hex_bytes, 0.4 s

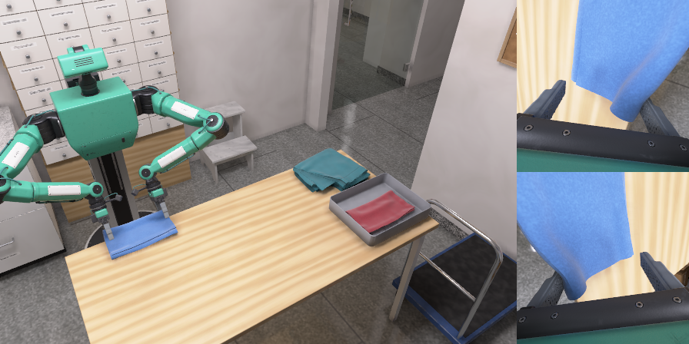R -658 1316 1236, 30 82 -49, 42 -58 -70, 100. L -446 1316 1365, 31 82 -48, -43 57 70, 100. Base. Camera 1369, -1 62 79, 100 1 0

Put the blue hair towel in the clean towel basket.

8027867F38008008007368008797F3800800800746800800800
